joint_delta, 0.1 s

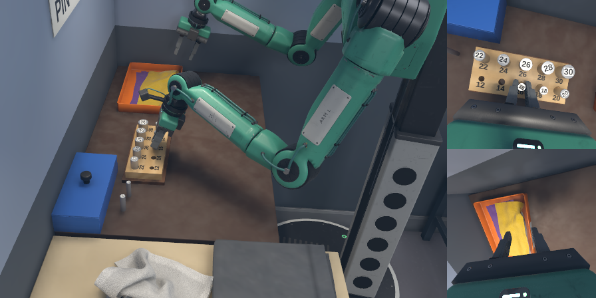R joints 20 13 -4 95 17 -95 85, 634 -302 125, 31 6 -95, -93 -18 -31, 45. L joints 17 10 -27 94 3 -86 38, 603 152 59, 37 6 -93, 18 -98 1, 15. Torso joints 797. Base. Camera 272 1252 899, 9 -80 -60, -98 -18 8

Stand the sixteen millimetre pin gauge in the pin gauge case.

L499498500498497501504493 B500500500
